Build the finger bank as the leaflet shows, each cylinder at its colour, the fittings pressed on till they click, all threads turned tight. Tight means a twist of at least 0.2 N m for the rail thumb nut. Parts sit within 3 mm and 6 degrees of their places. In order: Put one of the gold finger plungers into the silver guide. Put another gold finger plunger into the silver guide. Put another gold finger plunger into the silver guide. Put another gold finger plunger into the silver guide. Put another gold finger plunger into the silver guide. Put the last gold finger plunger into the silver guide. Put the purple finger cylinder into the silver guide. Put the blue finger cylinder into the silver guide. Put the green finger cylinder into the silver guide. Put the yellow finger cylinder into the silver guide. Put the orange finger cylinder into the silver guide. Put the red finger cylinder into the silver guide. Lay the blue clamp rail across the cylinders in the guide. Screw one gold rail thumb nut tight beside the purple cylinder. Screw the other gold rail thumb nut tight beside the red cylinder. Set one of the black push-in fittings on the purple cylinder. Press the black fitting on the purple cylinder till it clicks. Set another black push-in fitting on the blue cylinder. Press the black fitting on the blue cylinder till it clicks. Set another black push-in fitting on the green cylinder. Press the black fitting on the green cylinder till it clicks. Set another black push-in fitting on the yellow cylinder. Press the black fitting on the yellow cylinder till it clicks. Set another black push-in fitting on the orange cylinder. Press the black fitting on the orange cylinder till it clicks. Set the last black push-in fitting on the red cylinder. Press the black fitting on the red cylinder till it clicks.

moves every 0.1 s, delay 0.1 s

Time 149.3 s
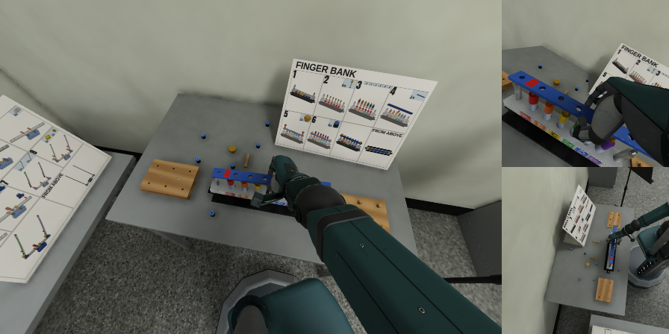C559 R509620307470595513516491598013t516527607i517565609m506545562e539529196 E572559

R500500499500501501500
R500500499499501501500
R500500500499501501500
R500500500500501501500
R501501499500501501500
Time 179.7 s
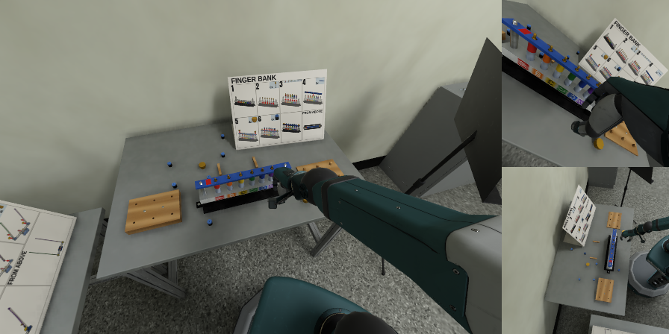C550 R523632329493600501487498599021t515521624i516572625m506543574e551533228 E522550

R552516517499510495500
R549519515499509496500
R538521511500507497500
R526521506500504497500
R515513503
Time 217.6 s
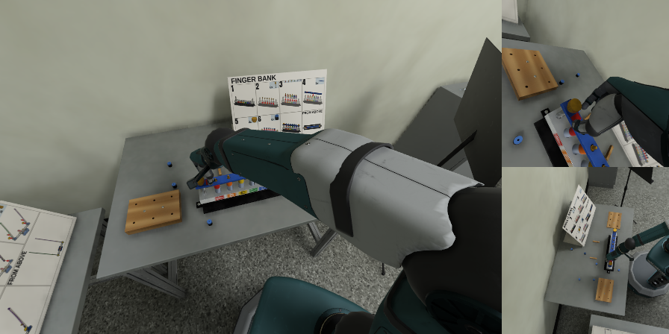C550 R460622338500600500436500577015t516525624i515566624m506543574e533536256 E522550

R474499489500494500500
R484500482500495500500t509511500
R500500481t510518499
R518500484500501501500
R529499491500504501500t500502500
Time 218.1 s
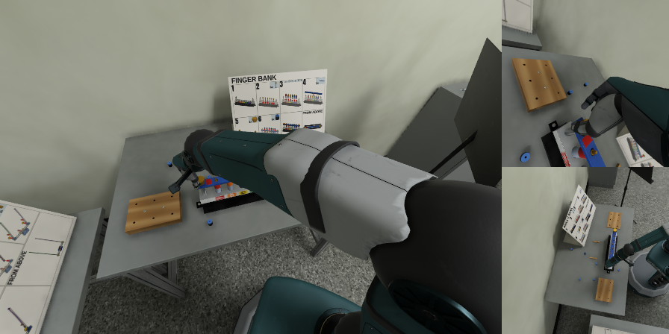C550 R454622331501600500430500572014t516526624i516568625m506543574e534535253 E522550

R531500501500506500500t498498500
R526501511500506499500t498497501
R520502518499505499500i499487499
R504502519i500482498
R484500517500500500500
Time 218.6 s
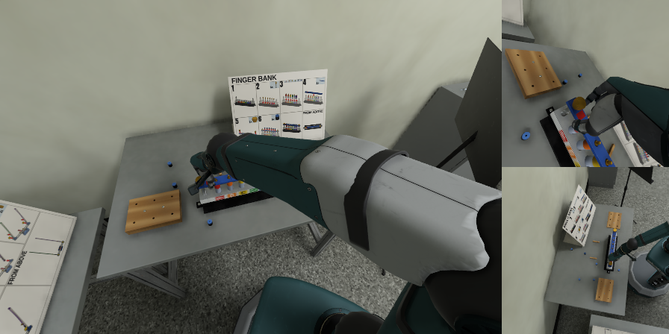C550 R464622335500600500437500577017t515525625i516571626m506543574e536535253 E522550

R473500511500497500500i499499500
R469500500500494500500i499502501
R474500489501494500500
R484500482501495501500t509510499i500501500
R499500481t512517499
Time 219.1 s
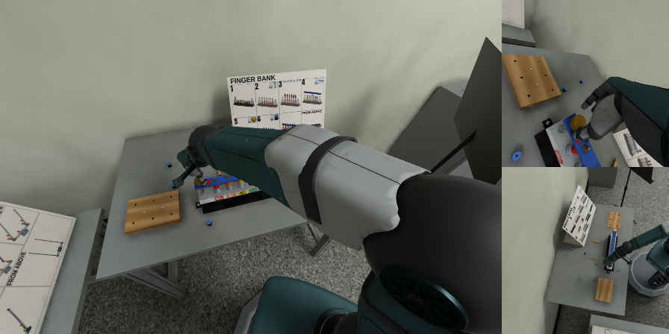C550 R452622335501600500431500572028t509512625i515568626m506543574e531537257 E522550

R517500484500501501500t506513498
R529500491500504500500t501503500
R532500501499506500500t498498500
R526501510499506499500
R520501517499505499500i499487498
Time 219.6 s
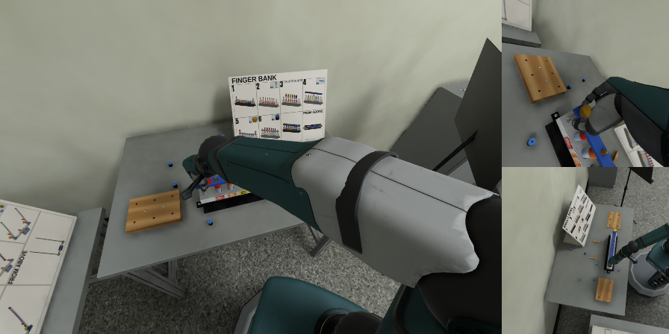C550 R462622331499600501434499575022t516526624i516583627m506543574e539534251 E522550

R511501516i500481498
R503500510500502500500
R501500504500501500500i500499500
Ri500503501
hold
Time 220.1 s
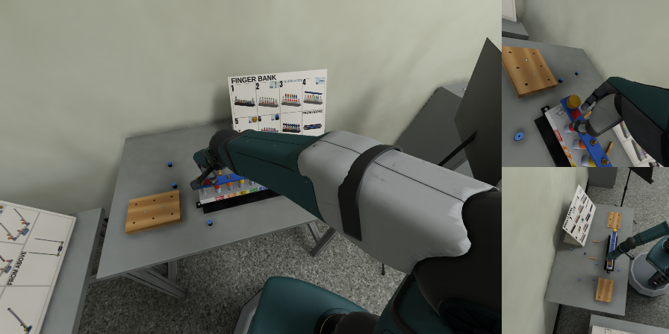C550 R465622336500600500438500578015t515525624i515566625m506543574e537535253 E522550

R494501503500499500500
R482500508500498500500
R471500507500496500500
R467500499500494500500
R474500489501494500500
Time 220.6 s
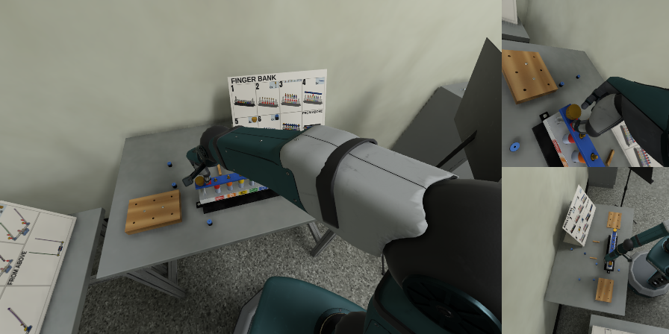C550 R457622338501600500434501575022t510519624i515568626m506543574e531537257 E522550

R484500482501496501500t509510500
R499500481t511517500
R518500484500501501500t505512499
R529499491500503500500t501502500
R531500501500505500500t499498500
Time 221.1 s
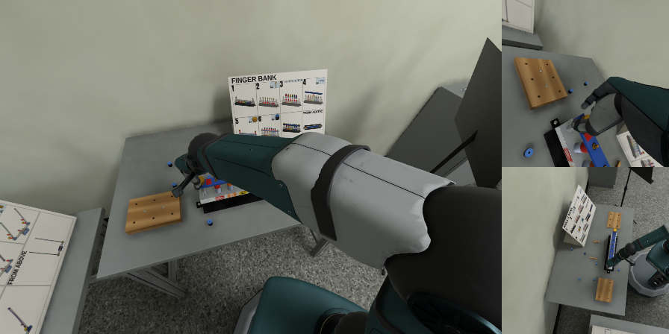C550 R457622330500600501431499573013t517527624i515569626m506543574e536535252 E522550

R526501511499506499500t498497500
R520501518499506499500i499487498
R504501519i500482498
R483500517500500500500
R472501510500497500500i500499500
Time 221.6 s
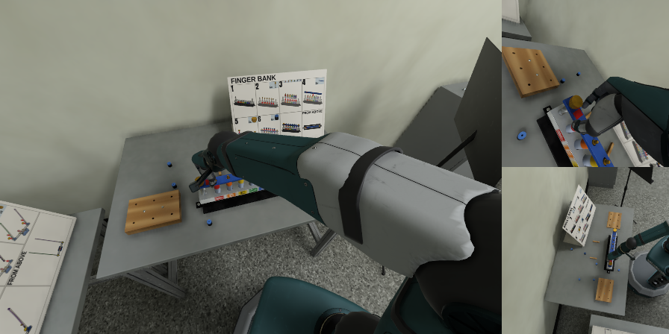C550 R463622337500600500437500577015t515525624i516567625m506543574e535536255 E522550

R469500500500494500500i500502500
R474500489501494500500t502503500
R484500482500496501500t509511500
R500500481500498501500t511518500
R518500484500501500500t505512499
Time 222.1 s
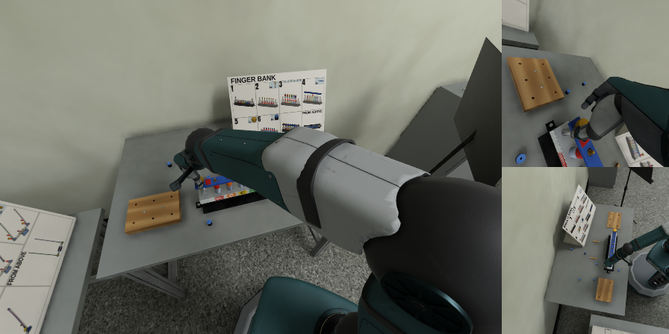C550 R452622333500600500431500572019t514521625i516568625m506543574e533536255 E522550

R529500491500503500500t500502500
R531500501500505500500t498498500
R526501511500506500500
R520501518499505500500t499498500i498487499
R504501519499503499500i499482499
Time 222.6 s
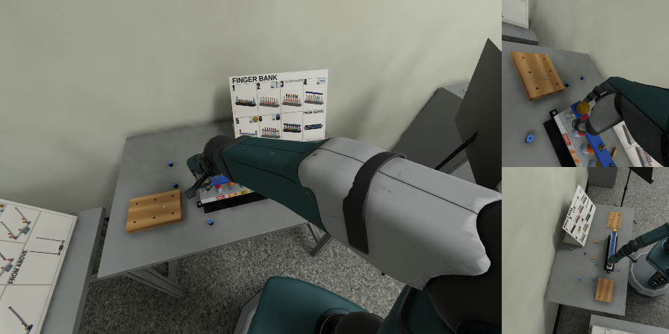C550 R464622333499600501436499577021t516526624i515580626m506543574e538535251 E522550

R484500518500500499500i500490499
R472501511500497500500i500499500
R469500499500495500500i500502500
R474500488500494500500
R484500482501495501500t510510500
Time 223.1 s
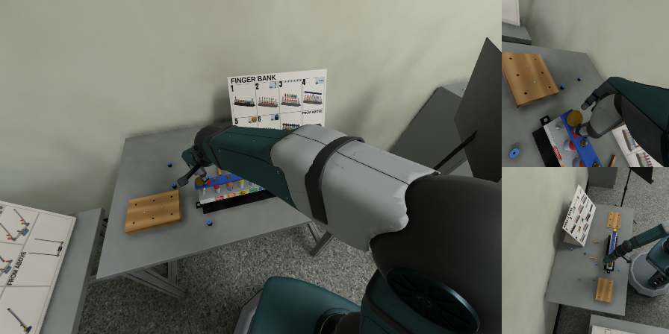C550 R454622337501600500433501574027t506513624i515567625m506543574e530537257 E522550

R499500481t511517499i500501500
R518500484500501501500t505512498
R529500492500504500500t500502500
R531500501499505500500t498498500
R526501510499506499500t498497501
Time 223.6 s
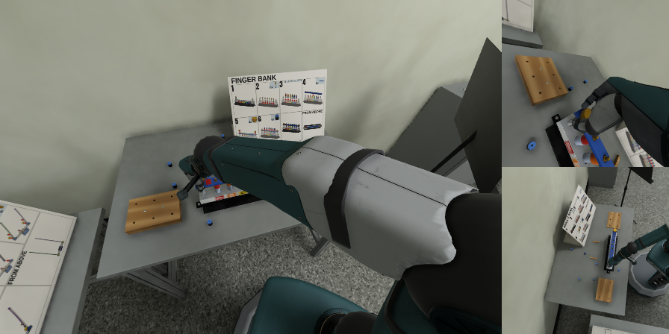C550 R459622330499600501433499574017t517527624i516576626m506543574e538534251 E522550

R520501518499505499500i499487499
R505501520i499481498
R484500518500500500500
R472501510500497500500i500499500
R469500499500495500500i500502501
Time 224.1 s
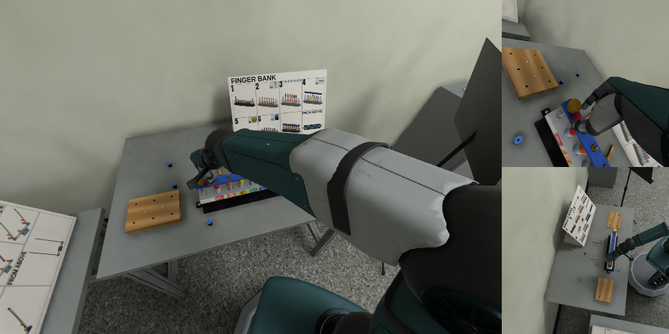C550 R460623338500600500436500577015t515525625i515566625m506543574e533536257 E522550

R474499489501494500500i500503501
R484500482501495501500t510510499
R499500480t516517500
R517500484500501500500t511516498
R529499492499504500500t502503500
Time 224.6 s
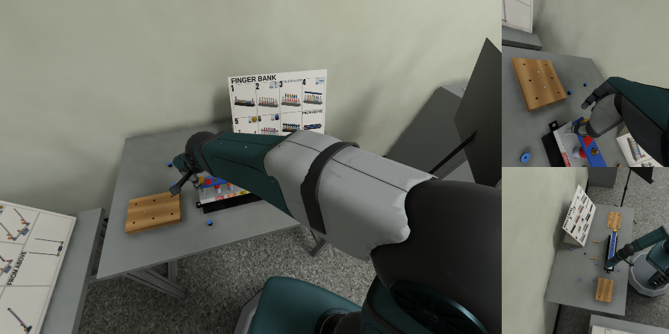C550 R454623331500600501430499572015t517525624i515569626m506543574e534535254 E522550

R532499501500506500500t498498500
R526501511500506500500t496496501i499497499
R521501520499506499500i497490498
R510501525499504499500i496483497
R489500520500500500500i499483498
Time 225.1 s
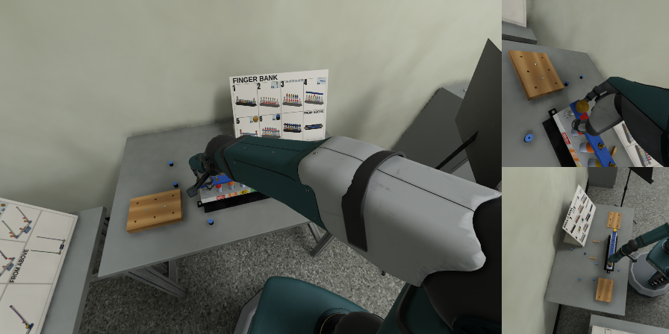C550 R464623334500600500436500577018t515525625i516573626m506543574e536535253 E522550

R473500511500497500500i499497500
R469501500500495500500i499502501
R474500489500494500500
R483500481501495501500t510509499i500502500
R493500482502495500500t518514500
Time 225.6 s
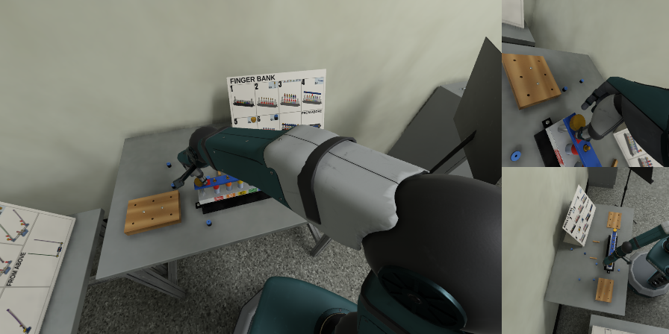C550 R452623335501600500431501572028t498512623i515568625m506543574e530537256 E522550

R502499492504494498500t517518499i500501500
R510500501506492496500t504505500
R513500504507490494500t499499500
R512500503507489494500t496497501
R510500503508489494500t496497500
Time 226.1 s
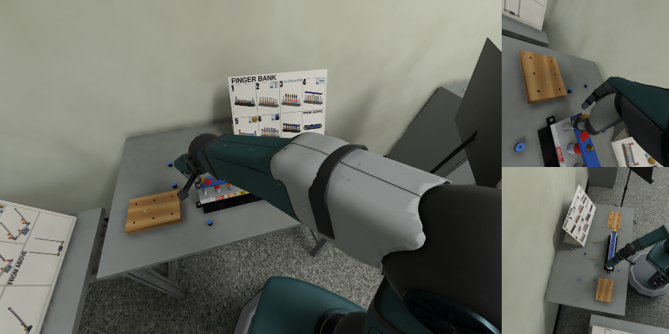C550 R456623333507599510421499561014t518526624i515569625m506543574e534536254 E522550

R507500502507489495500
R503500500505491495500t498499500
R501500500503495497500t499500500
Rt500501500
Rt501501500
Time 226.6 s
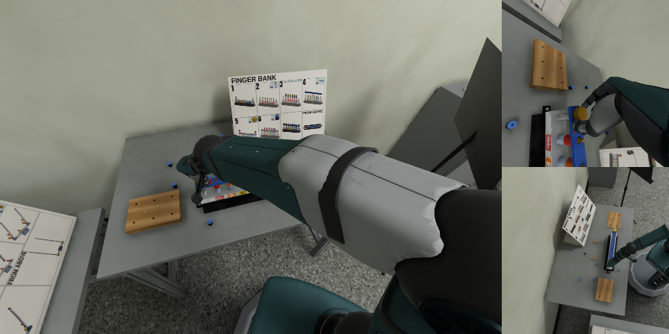C550 R458623334512597521413500549017t514524624i515569625m506543574e534535253 E522550

R500500500500500500500
hold
Rt500505500i500495500
hold
Rt500505500i500495500
Rt500506498i501493498
Rt501519494i503480493m500500497
Rt503531487i505469486
Rt504534485i506467484m500500497
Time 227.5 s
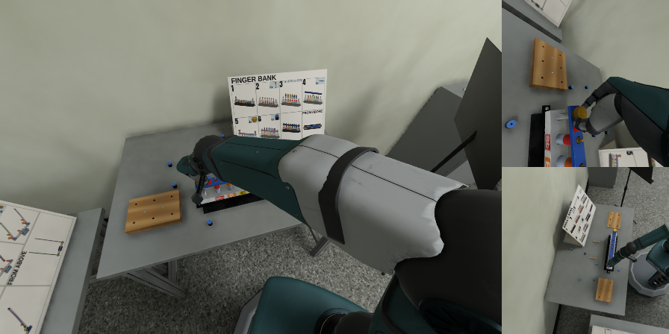C550 R458623334512597521413500549010t515529624i515565625m506543573e534535253 E522550

Rt504534485i506466484m500500497
R500500499498503501500m500500497
R501500500494509504500m500500497
R501500502492514506500m500500497
R502500502491515506500
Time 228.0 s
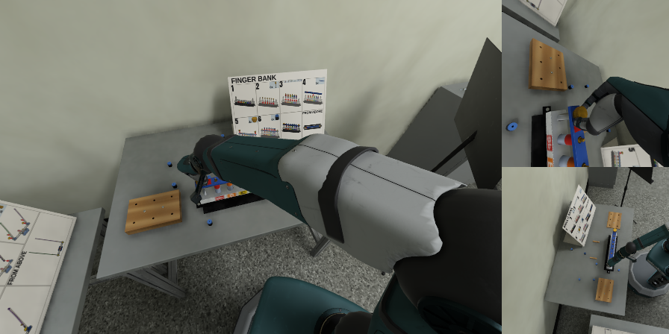C550 R458623334510598515417500556009t514530624i515564625m506543568e534535254 E522550

R502499502491516507500m500500497
R503500502492517508500
R503500502492517508500t510533485i506467484m500500497
R504500502492516508500
R505500502493516509500
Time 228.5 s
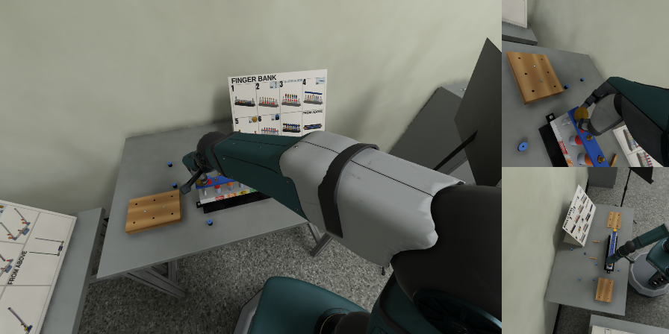C550 R458623334497600498437500578008t508530623i516564625m506543564e535536254 E522550

R505500502494516510500t514533486m500501499
R505501502494516510500
R505501501494516510500t517532486m500502499
R504501500496512508500
R502501500498506504500
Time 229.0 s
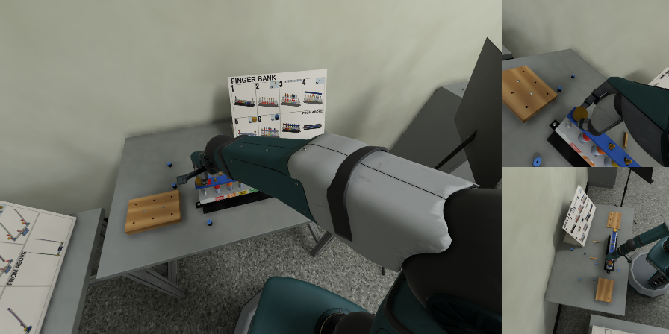C550 R459623334478597491461500592007t508532623i517564625m506545563e536535253 E522550

hold
Rt517531486
hold
R500500500t518531486
hold
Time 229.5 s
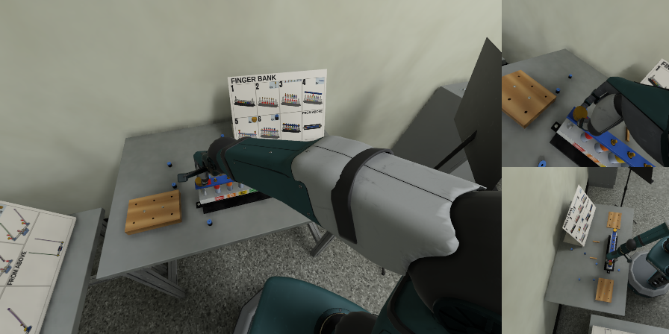C550 R459623335476597491464500593007t508532623i517564625m506546562e536535253 E522550

hold
Rt519532485
Rt512520493i502479492
Rt502503499i500496499
Rt500498500i500502500
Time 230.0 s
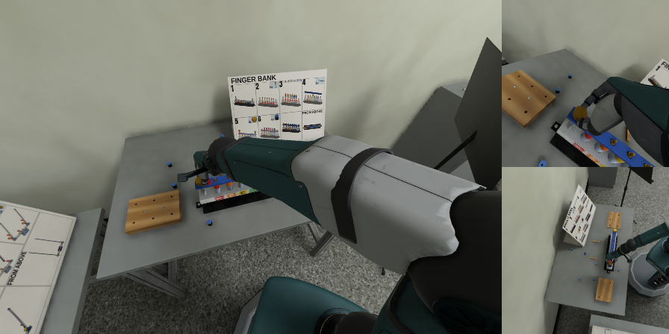C550 R459623335476597491464500593009t508531623i516565625m506546562e536535253 E522550

Rt501497500i501504500
Rt502491501i500507500m500499502
R500500500t505489501i499509500m500498506
Rt506491501i499504500m500498507
Rt505497501m500499507
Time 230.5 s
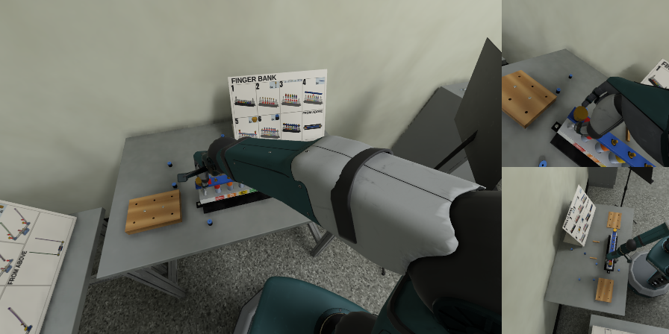C550 R459623335476597491464500593023t512520624i516574625m506543568e536535253 E522550

R500500500501498498500i499499500m500500506
R500500500503492495500
R499499499505487491500
R498499499505485490500m500500501
R497499499506485490500
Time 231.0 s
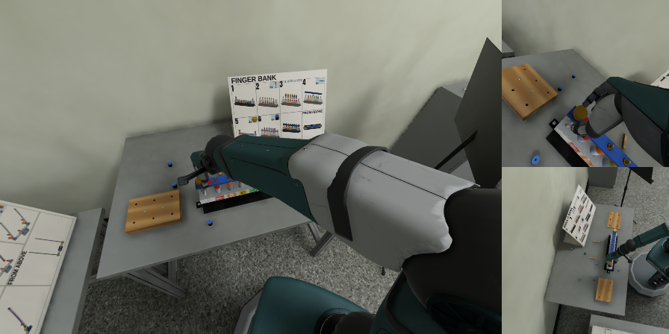C550 R459623335488599493450500586023t515520624i515573625m506543573e535535254 E522550

R497500499506484491500
R498500499507484491500
R498500498507484491500
R498499498508484492500
R498499498508484493500
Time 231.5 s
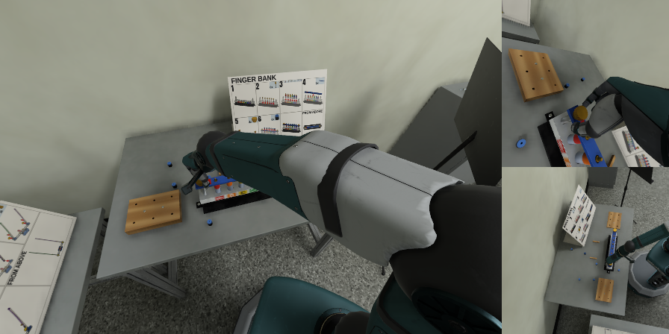C550 R458623334505600505426500568023t515520624i515573625m506543574e534536254 E522550

R499500498509484493500
R499501498509484493500
R499500498508487495500
R499500498504493497500
R500500499501498499500
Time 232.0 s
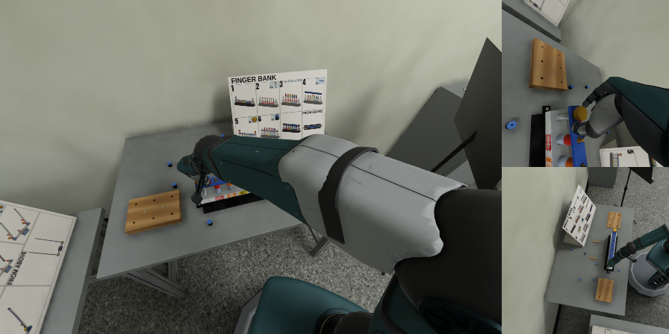C550 R458623334512597521412500548023t515520624i515573625m506543574e534535253 E522550

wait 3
Rt501504500i500497500
Rt501505500i500495500
Rt500505500i500495500
Rt500504500i500495500
Rt500504500i500495500
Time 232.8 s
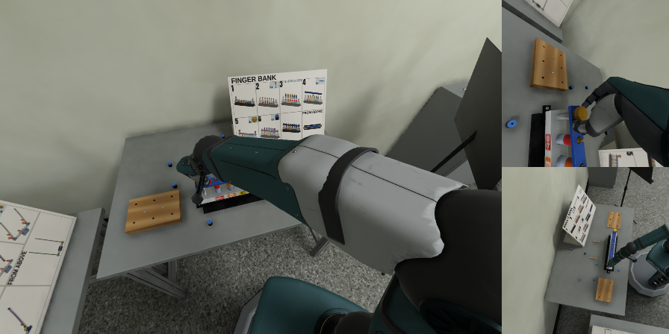C550 R458623334512597521412500548016t515525624i515569625m506543574e534535253 E522550

Rt500504500i500495500
Rt500504500i500499500
Rt501509497i502489497
Rt502522492i504477491m500500497
Rt504533485i506466484
Rt503533486m500500497
Ri506467484m500500497
Rm500500497
R500499501497505502500m500500497
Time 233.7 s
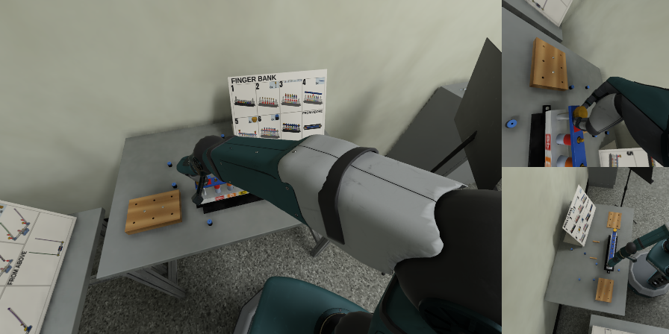C550 R458623334512597521413500548009t516530624i515565625m507543569e534535253 E522550

R501499501493511505500
R501499502491515506500m500500497
R502499502491516507500
R503499502492516508500
R503499502492516508500t508533486i506468485m500501498
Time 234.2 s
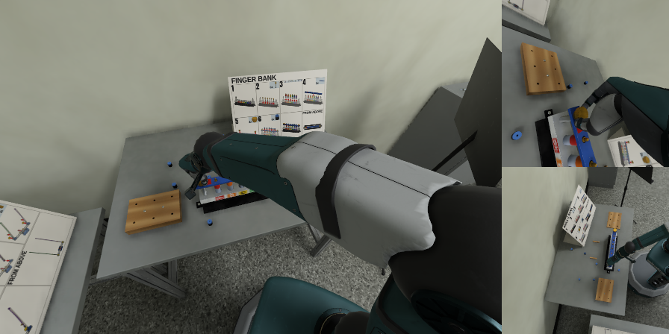C550 R458623334505600506425500566009t511530624i515564625m507543565e534536254 E522550

R504499503492517508500
R505500503493517509500
R505500502494517510500t512532486m500501499
R505500502494516510500
R505500502494516510500t515532486
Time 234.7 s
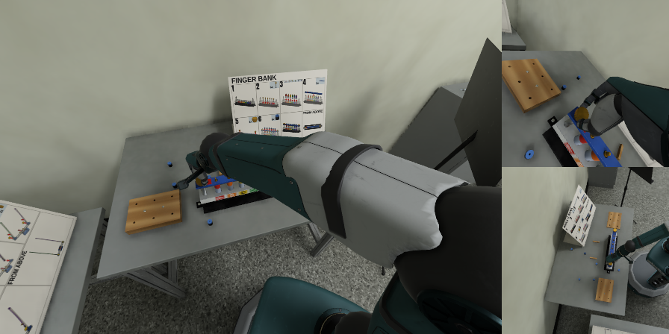C550 R458623334488599494448499586008t507531623i518564625m507545563e536535254 E522550

R505501501495515510500
R505501501496510507500t518532486
R504500501498505503500
hold
Rt520531486
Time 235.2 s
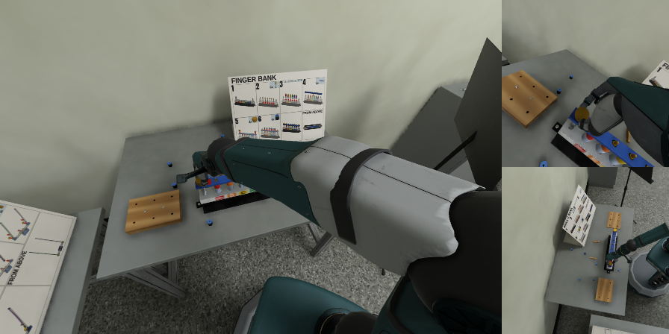C550 R458623334476597491464500593008t506532622i518564625m507545563e537535253 E522550

R501500500500500500500
hold
Rt519532486
hold
R499500499t517531487
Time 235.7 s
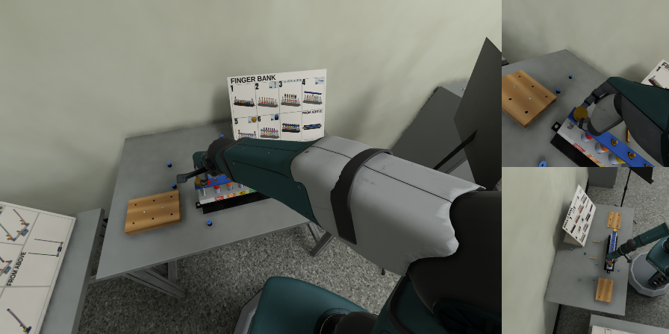C550 R458623334476597491463500593008t509532623i517564625m507545563e536535252 E522550

Rt510515496i501484495
Rt499500500i500501500
Rt500498500i500502500
Rt501496500i501504500
Rt504491500i500506500m500499503
R500500500t507490501i499508500m500499506
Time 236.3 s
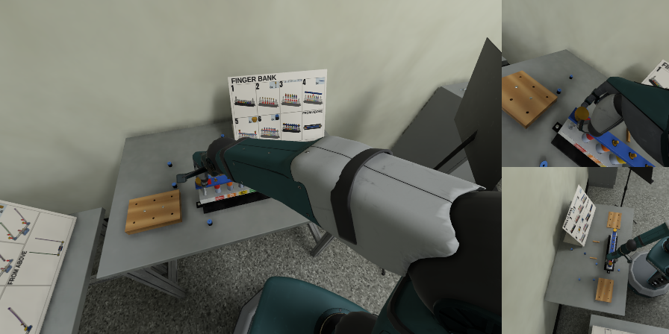C550 R458623334476597491464500593014t508528623i517569625m507545563e536535253 E522550

Rt506494501i498503500
Rt504498501m500500506
R501496500m500500505
R502490501t501501500i500499500m500499504
R503484501m500500503
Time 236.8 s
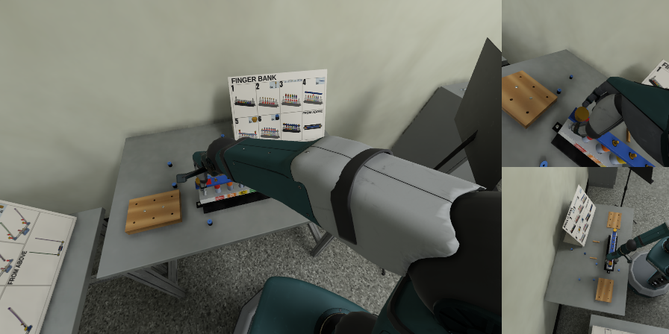C550 R458622334476597491464500593023t514520624i515573625m507544572e537535252 E522550

R502479500
R500482500
R500491500
hold
hold
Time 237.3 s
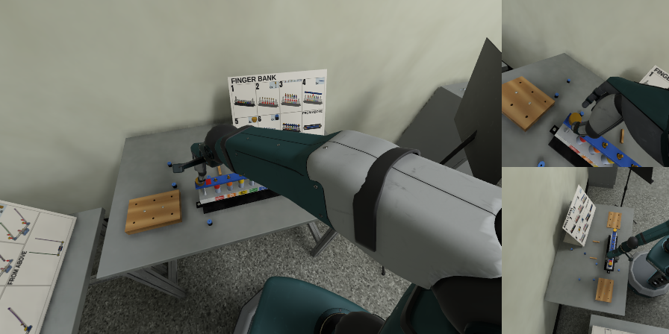C550 R459614334476597491464500593022t515521624i515572625m507544574e539534250 E522550

hold
Rt500499501i500502501m499500501
Rt500491502i501511502m499500513
Rt500480501i504522501m498516536
Rt500472499i504524499m498540547
Rt501476497i506519497m500555534
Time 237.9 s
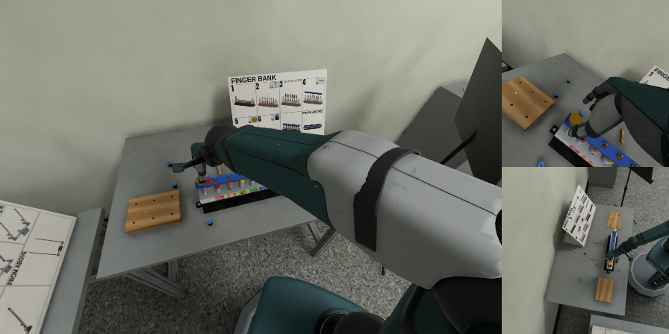C550 R459614334476597491464500593058t515502626i518593627m504558611e539534250 E522550

Ri505513497m502547514
Rm502527502
hold
hold
hold
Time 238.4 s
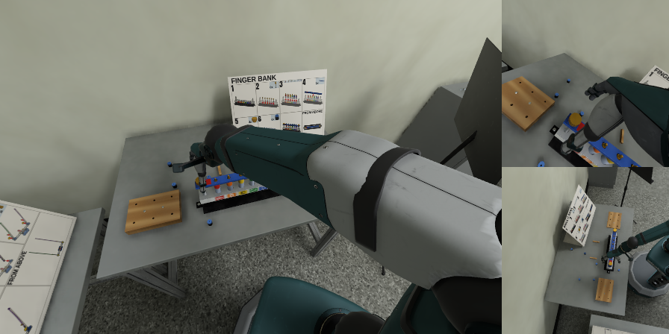C550 R459614334476597491464500593096t516488623i523606624m506606625e539534250 E522550

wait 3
R500499499t500501501i501498501m500499500
R501494495501498499500t500517502i501483502m500488500
R502490490502494497500i500484501
R503492484503490494500i500488500m500489500
R503497479504487493500t499509499i500491499m500488500
R503500476505486493500t499510499i500488500m500488500
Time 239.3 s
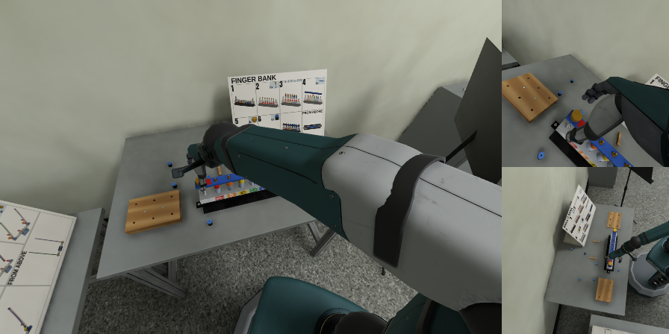C550 R460612328484598493452498588068t515506625i524588625m506591625e542533246 E522550

R504503475504485493500t500512500i500488500m500488500
R504511475504485492500t500512500i500488500m500488500
R503522477504486493500t500510500i500489500m500488500
R502534481503489495500t500508500i500495500m500489500
R501544487502492496500t500502500i500496500m500495500
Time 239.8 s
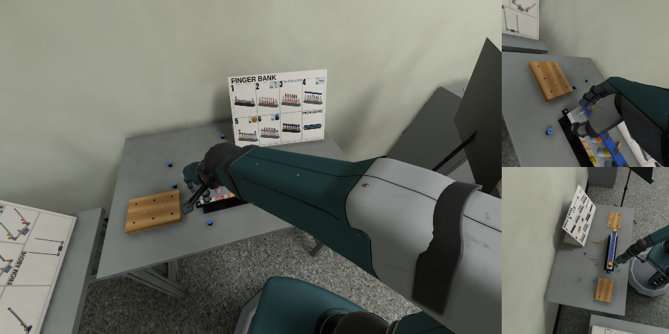C550 R463620317497600499431499573033t515522624i524570625m506571626e544533242 E522550

R500549492501495498500t500503500m500497500
R500548495501497499500t500502499i500497499m500498499
R501540497t501510498i499494499m500494498
R500530499t500501500i500501500m501500500
R500516499i500502501
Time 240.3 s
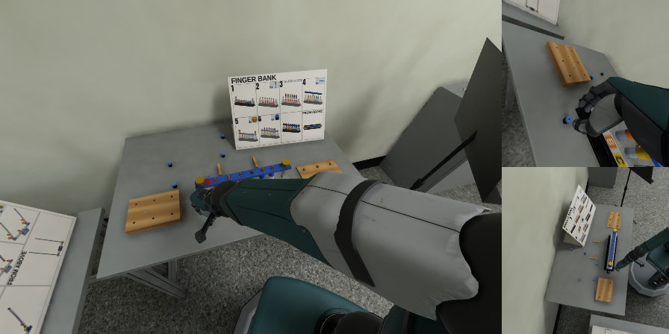C550 R463643314500600500427500569021t516529623i523565625m506566624e536535250 E522550

Rm500503501
hold
hold
R499510501
R499520502
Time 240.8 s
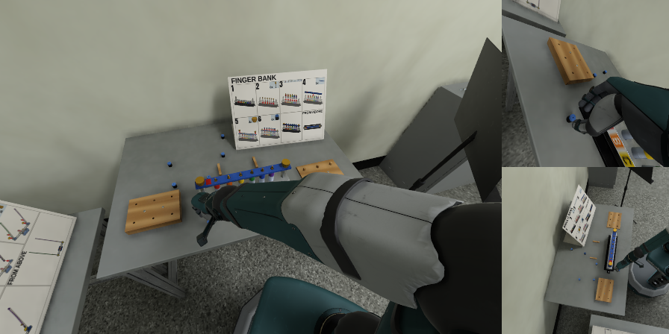C550 R463646314500600500428500569028t515526624i524568626m506569625e535535252 E522550

R500523501
R500518500
R501510500
R500504500
hold
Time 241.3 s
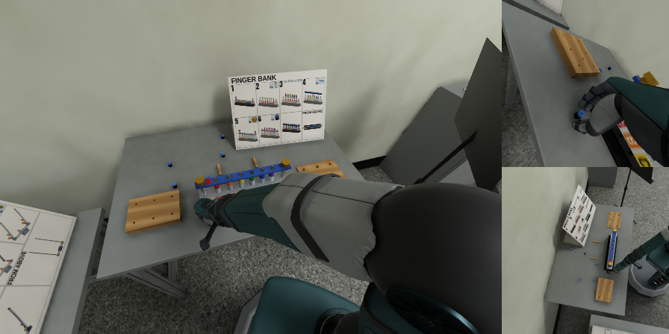C550 R463654315500600500428500569028t515525624i524568626m506569625e530537256 E522550

hold
Rt500505500i500494500m500495500
hold
Rt500505500i500493500m500495500
Rt500504500i500493500m500495500
Rt500504500i500493500m500495500
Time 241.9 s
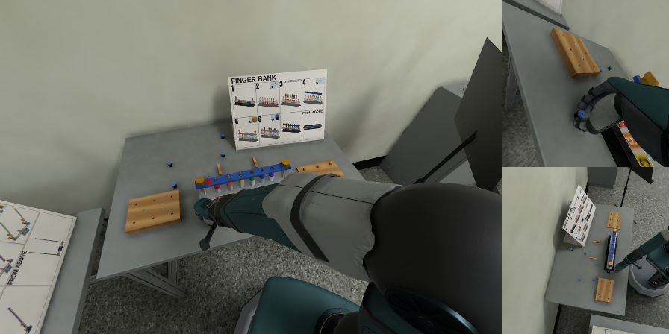C550 R463653315500600500428500569017t515531624i524562626m506563625e530537256 E522550

Rt500504500i500493499m500495500
Rt500504500i500493499m500495500
Rt500499500i500499500m500495500
Rt500504499i499498499m500499499
Rt501509497i499496498m500498498
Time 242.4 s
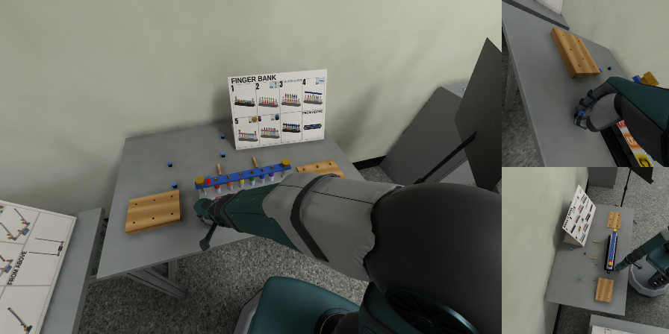C550 R463653315500600500428500569010t515532625i524555626m506557626e530537256 E522550

Rt501511497
hold
R501498500i499496499m500496499
R501489500
R504478500500501500500t501507498i498495498m500496498
